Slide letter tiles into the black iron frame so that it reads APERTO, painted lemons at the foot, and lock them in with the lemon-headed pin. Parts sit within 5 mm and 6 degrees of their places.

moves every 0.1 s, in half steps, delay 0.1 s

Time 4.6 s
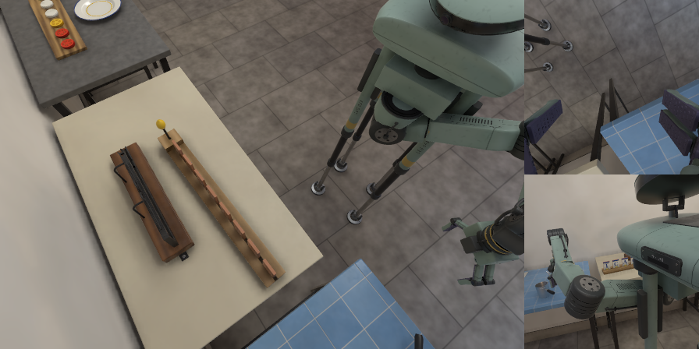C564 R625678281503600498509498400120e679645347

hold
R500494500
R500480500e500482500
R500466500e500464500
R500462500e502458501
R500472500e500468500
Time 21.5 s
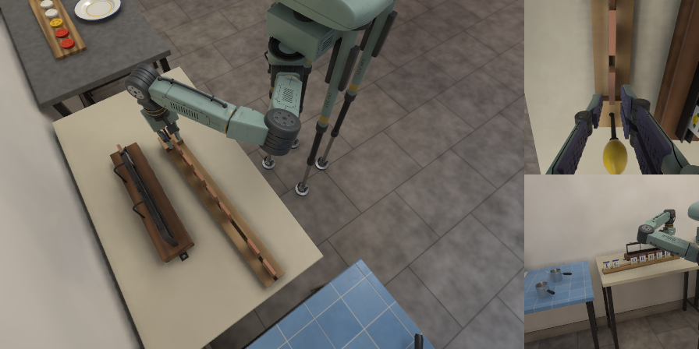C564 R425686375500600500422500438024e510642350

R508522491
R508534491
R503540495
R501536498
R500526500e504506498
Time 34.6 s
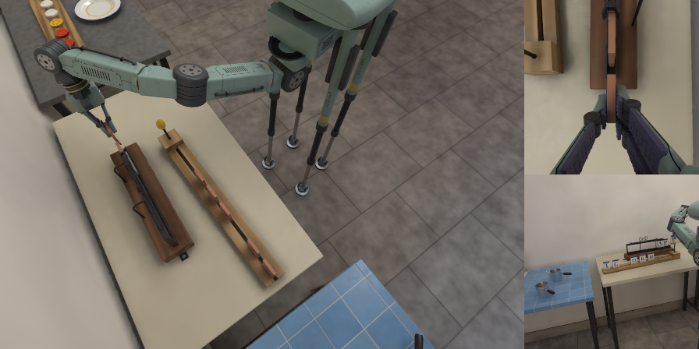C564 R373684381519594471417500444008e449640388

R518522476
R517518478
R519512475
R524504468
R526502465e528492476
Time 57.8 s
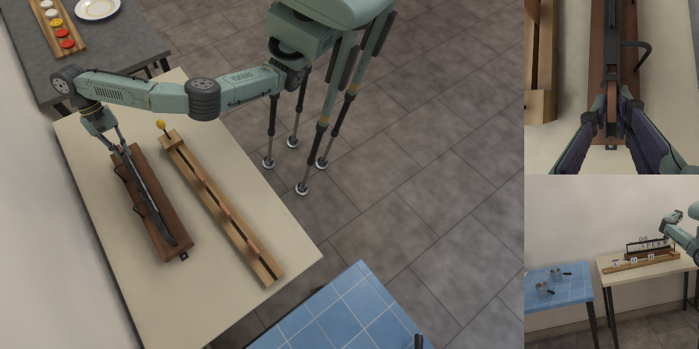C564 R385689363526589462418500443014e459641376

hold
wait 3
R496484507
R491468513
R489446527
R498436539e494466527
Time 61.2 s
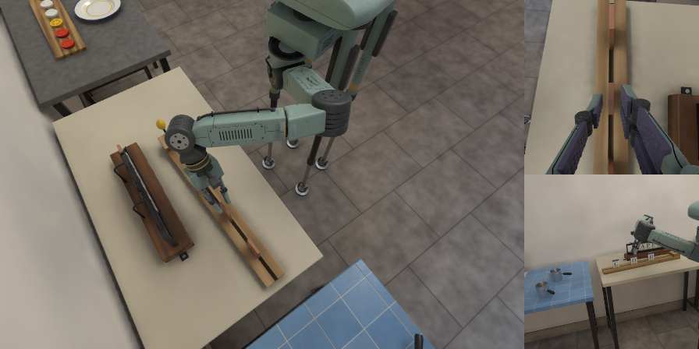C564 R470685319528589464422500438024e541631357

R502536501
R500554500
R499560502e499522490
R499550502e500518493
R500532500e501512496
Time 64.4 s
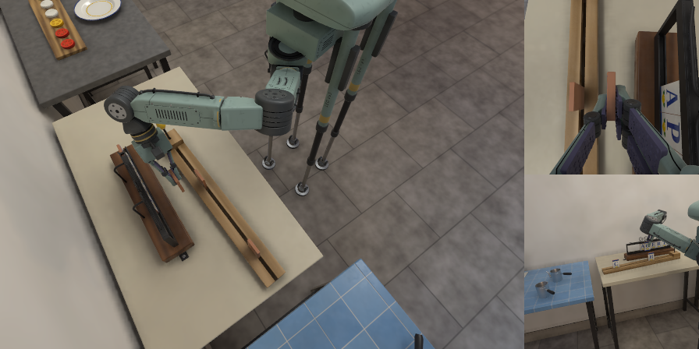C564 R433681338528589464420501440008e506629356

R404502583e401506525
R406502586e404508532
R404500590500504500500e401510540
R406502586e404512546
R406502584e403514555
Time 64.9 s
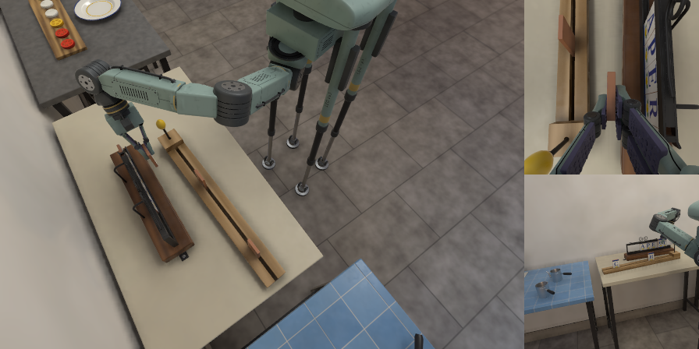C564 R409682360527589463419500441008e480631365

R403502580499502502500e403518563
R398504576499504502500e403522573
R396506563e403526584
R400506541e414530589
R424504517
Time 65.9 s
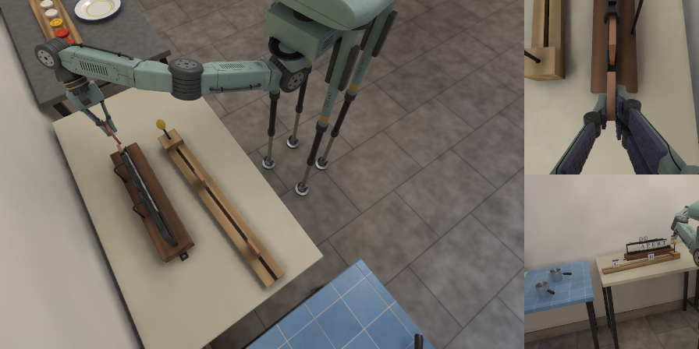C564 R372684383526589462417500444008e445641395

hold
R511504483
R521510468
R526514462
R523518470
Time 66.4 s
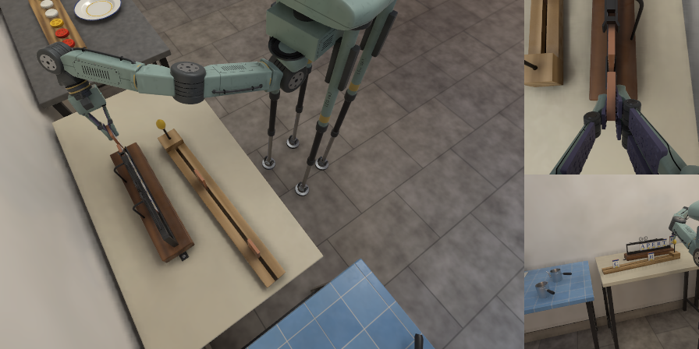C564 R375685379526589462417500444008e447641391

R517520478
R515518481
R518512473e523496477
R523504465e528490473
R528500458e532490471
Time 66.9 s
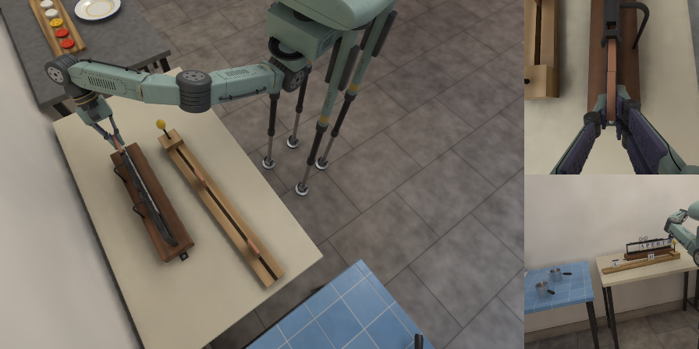C564 R380689372526589462417500444008e452641384

R527500460500500500500e531492472
R521500468
R517500475
R509500487
hold
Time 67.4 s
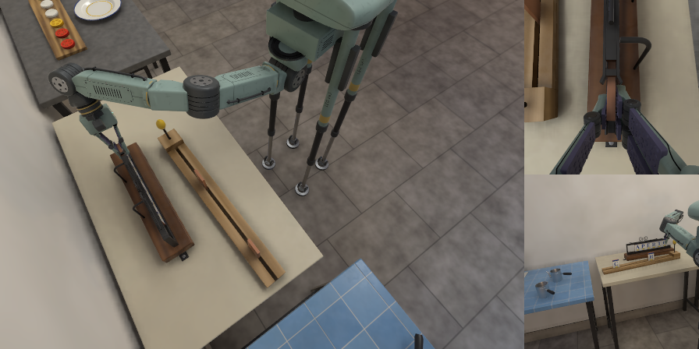C564 R385689364526589462417500444008e459640377

hold
R501502498500500500516
hold
hold
hold
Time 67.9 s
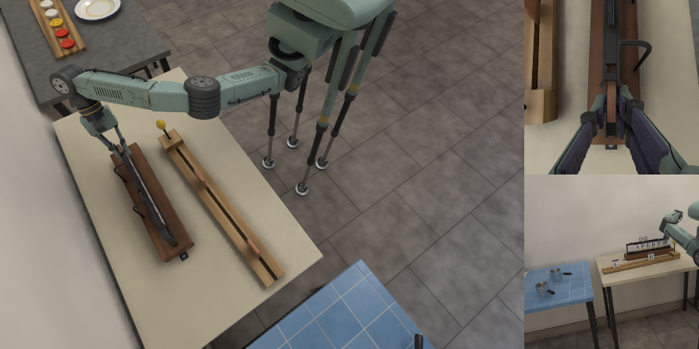C564 R385689364526589462417500444018e459640377

hold
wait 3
R494484506500500500522
R488468514500502500500
R483448525500512500500
R482440531498526499500
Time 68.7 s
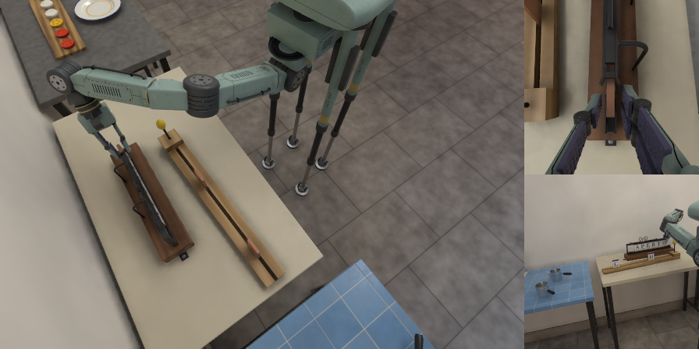C564 R384686365526589462417500444029e458639378

R480446537494556498500e519458508
R479462546491586499500e542454487
R482482553491602499500
R482500553491606499500e558500450
R483522544492608502500e558544428
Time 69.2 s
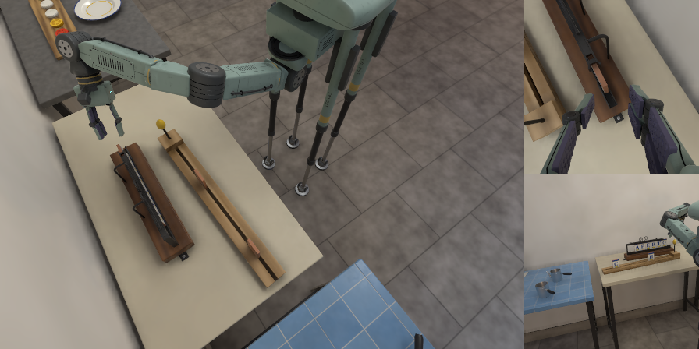C564 R380675376501587450400500497046e464630378

R484540530493606503500e565560421
R491552511494598506500
R496558495494586506500
R503554481498554503500
R510548471499526502500
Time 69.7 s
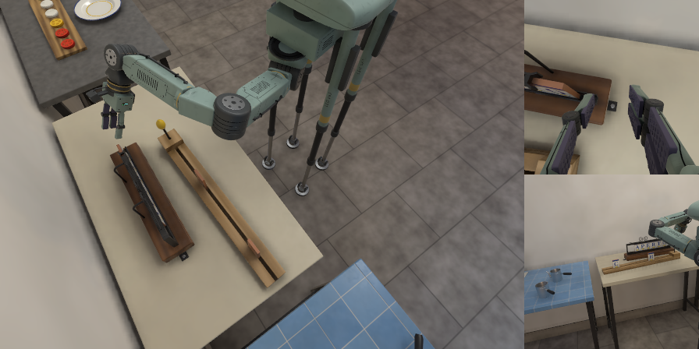C564 R377684382457582462434500575046e481642360

R519532465502508501500
R526520462e541510482
R528510458
R528504461
R528502461
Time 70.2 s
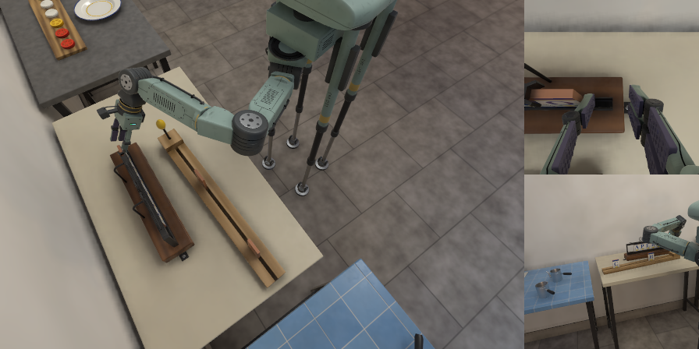C564 R381692373452582468444500583046e491648353

R528500461
R523500465
R519500472
R513500480
R508500488
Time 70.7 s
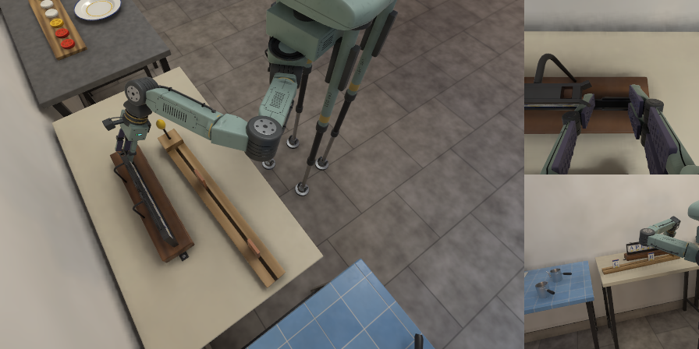C564 R387692364452582468444500583046e500650350

R503500495
hold
hold
hold
R507486507
R516470516500498500500
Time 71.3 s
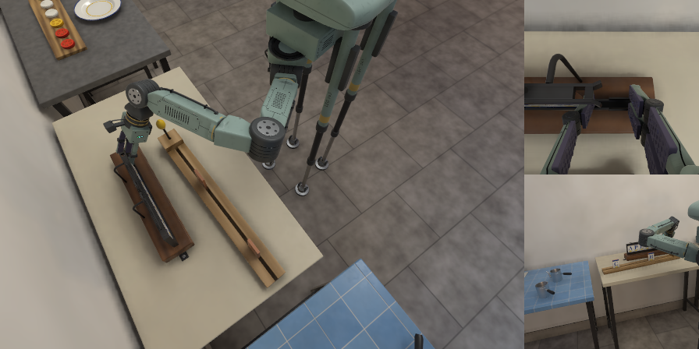C564 R388692363452582468444500583046e501650350

R525452524503494502500e516468506
R530440530510484507500
R535438531526458515500
R535444531542432523500
R534452528554414531500e513490502
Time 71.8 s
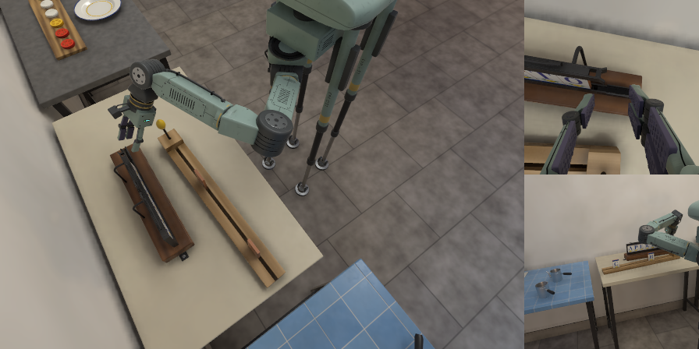C564 R396678369453582469429486569046e505644350

R537456527557408533500e516490501
R539460528560404533500e516492501
R541464532558402532500e514494500
R542468531557402531500e516492501
R544470534558402529500e519492501
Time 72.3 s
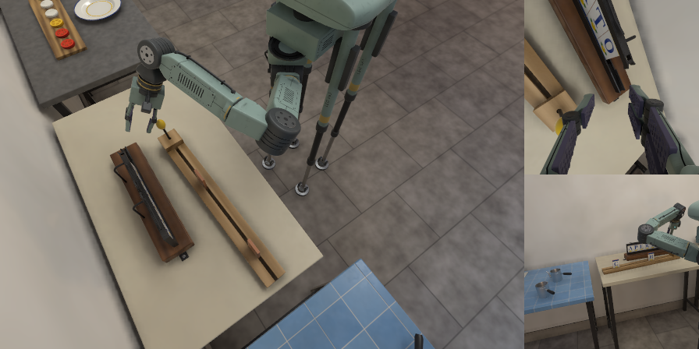C564 R406668376454584472417448481046e509642350

R546476536558402529500e521490502
R546482536557404526500e524486504
R548488537557400526500
R548498537555400525500
R537516532554402524500e523496501
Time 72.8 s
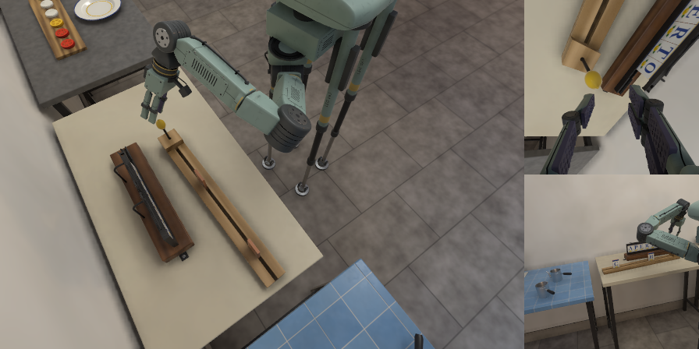C564 R417663384456586476472461412046e515639351

R523532523553406521500e519500501
R506538509539430514500e508504498
R496534502525456509500e502508497
R494520498511480505500
hold
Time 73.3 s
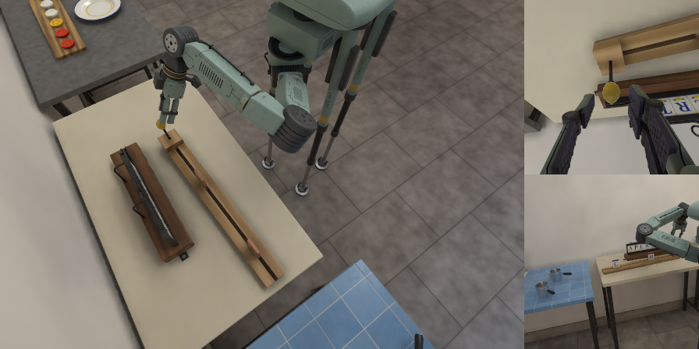C564 R422670389458588479542499409046e519639351

hold
hold
R492512497
R484524492
R479538488
R477540487
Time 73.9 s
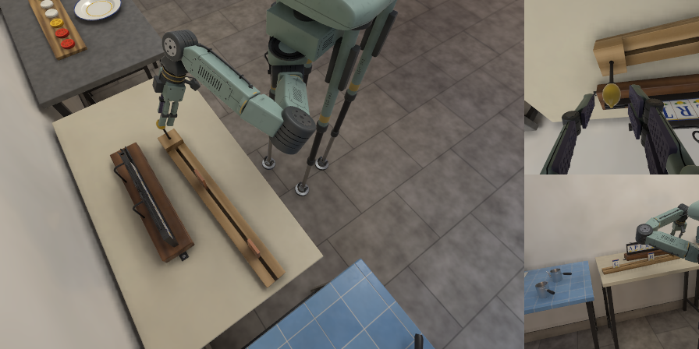C564 R420673388458588480543500410046e518641350

R481534492
R487524494
R495512497
hold
hold
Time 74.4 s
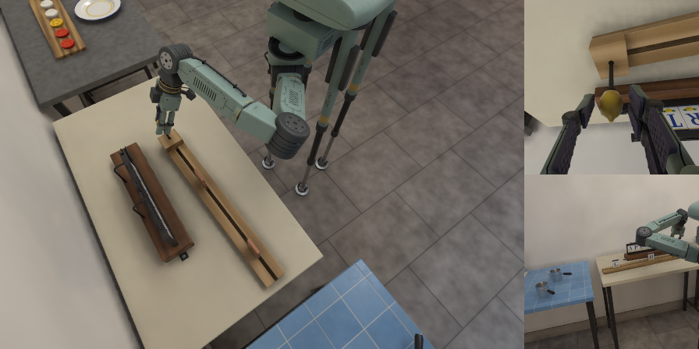C564 R416680386458588480543500410046e516644349

R500500500500500500460
R500500500500500500460
R500500500500500500460
R500500500500500500462
hold
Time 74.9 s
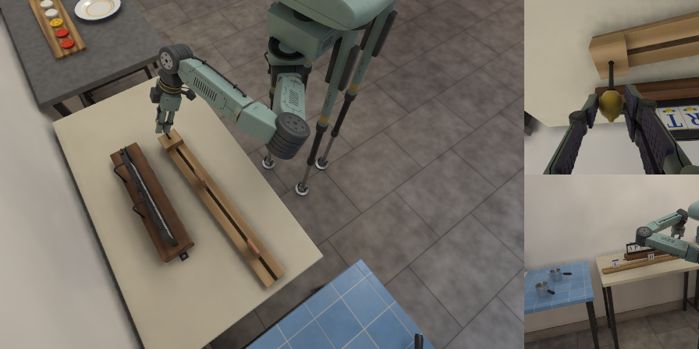C564 R416680386458588480543500410030e516644349

hold
hold
hold
hold
hold
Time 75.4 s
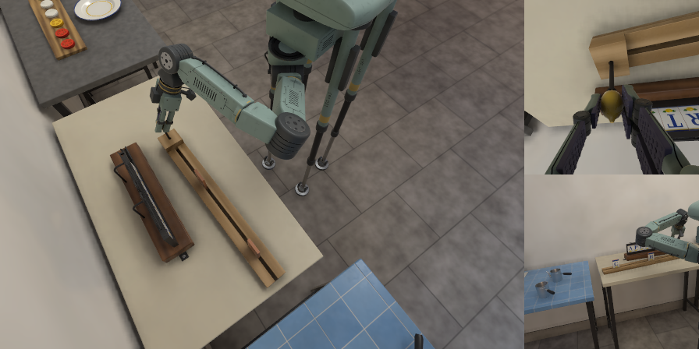C564 R416680386458588480543500410027e516645349

R500488500
R500474500
R498456499e497476508
R497444498e498470511
R497426498e494464513
R496412495500498500500e492460516
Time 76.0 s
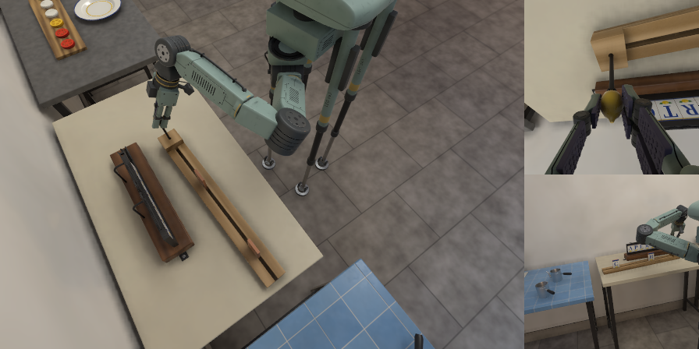C564 R416674386458588480543500410027e515641350

R491398484499496502500e488456518
R484396473498494503500e483454522
R471400454498494503500e478458522
R460412437498492503500e469470518
R447434421498492503500e450498507
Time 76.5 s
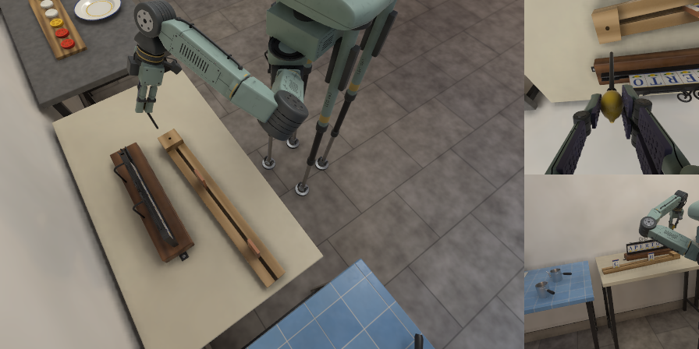C564 R412648380457588478546500411027e512630355

R435456413495492504500e439508505
R429484416496494502500e445508507
R430500424496494502500e453504509
R446512444
R465516467498496503500
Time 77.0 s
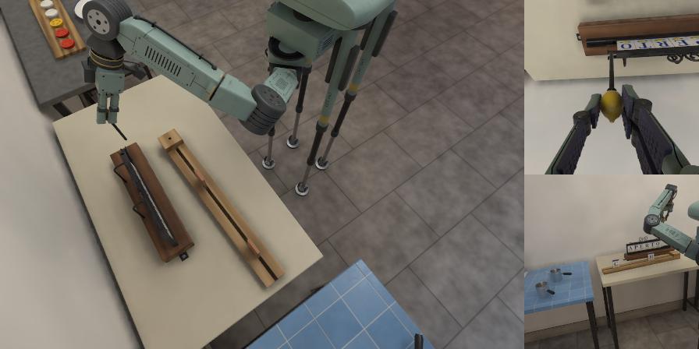C564 R396638361458587475551500414027e498630358

R486512486498498503500
hold
hold
hold
R499512502
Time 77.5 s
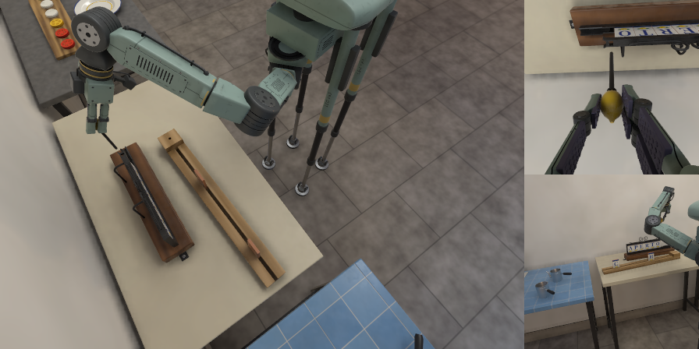C564 R391640356457586473552499415027e495631358

R500526500501500498500
R498536499
R499538497501500498500
R500534500
R502532501
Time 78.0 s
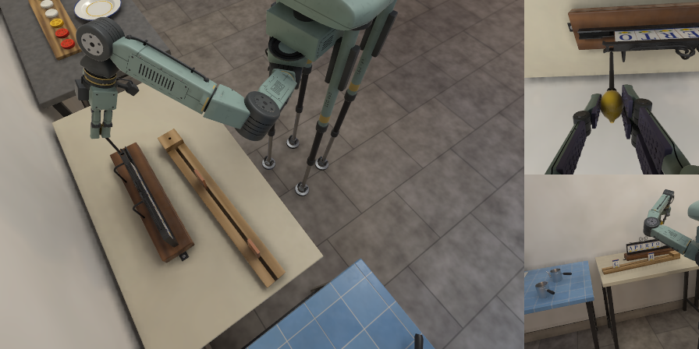C564 R391646356458587473552499415027e496635356

R502538501e508514491
R500550500e512518489
R500560500e511524488
R500562500
R501560498
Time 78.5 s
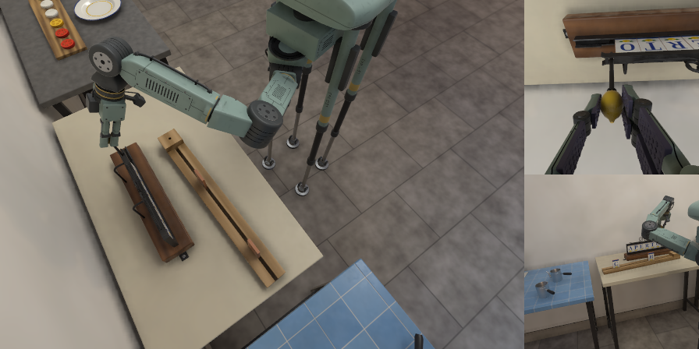C564 R391656356458587473552499415027e498640354

R500552500
R500542500
R500534500
R500526500
R502520501
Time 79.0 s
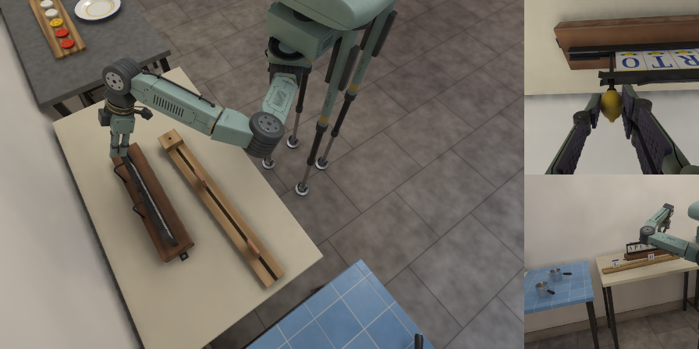C564 R391671356458587474552499415027e500647351

Re503500499
R500504500
hold
hold
R500502500500500500517
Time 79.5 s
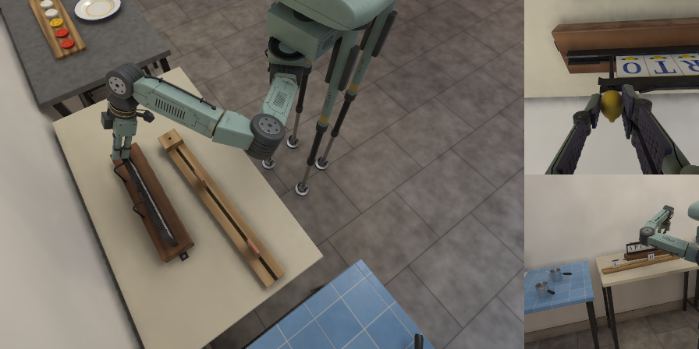C564 R391673356458587474552499415027e500648350

hold
hold
hold
hold
hold
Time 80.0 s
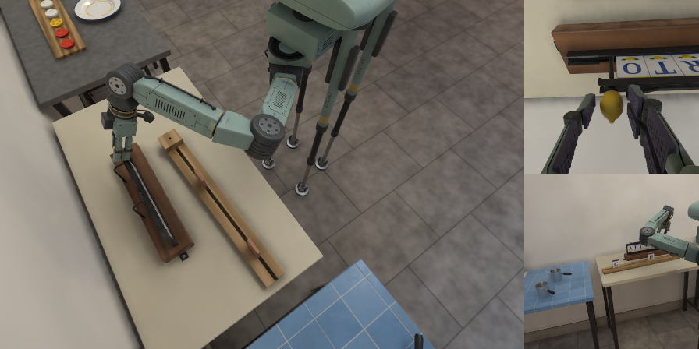C564 R391673356458587474552499415044e500648350

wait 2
R507486504500500500510
R515472510
R528454519
R538444526e523468506
R547440534e530464506
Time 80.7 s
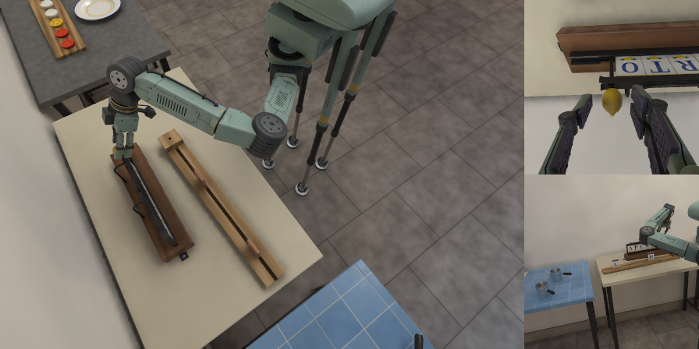C564 R394668358458587474552500415054e502646351

R552446537e532466507
R557454541
R557460538
R545470533
R532482524
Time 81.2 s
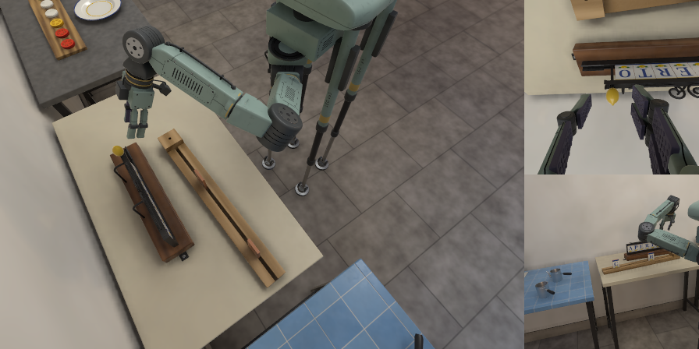C564 R408655367457586473552499415054e511638352

R518494512
hold
R500500500
hold
hold
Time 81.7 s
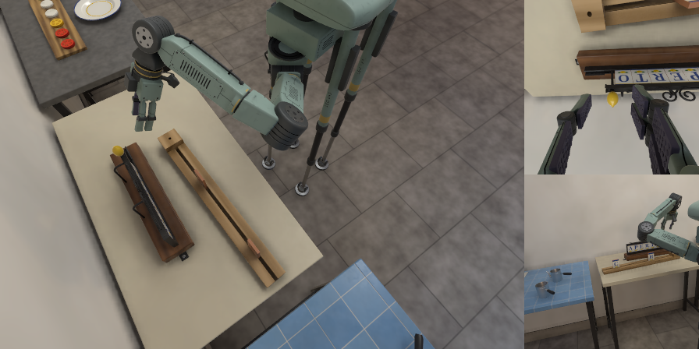C564 R413653370458587474552500415054e513638352

hold
hold
hold
hold
hold
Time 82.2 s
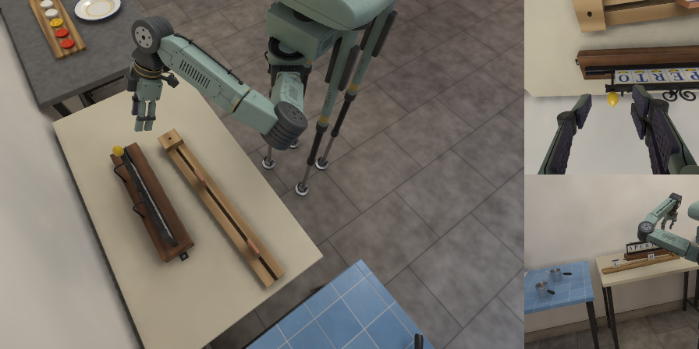C564 R413653370458587474552499415054e513637352

hold
hold
hold
hold
hold
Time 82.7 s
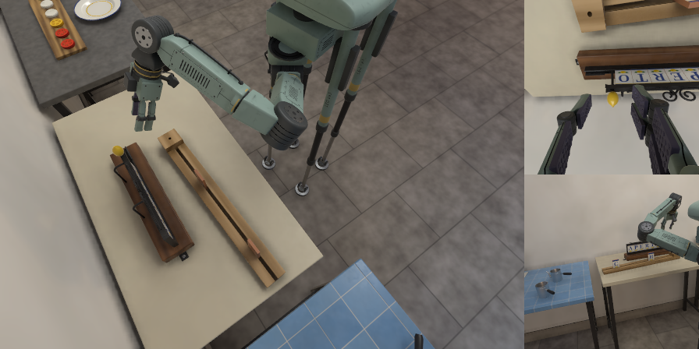C564 R413653370458587474552499415054e513637352

done
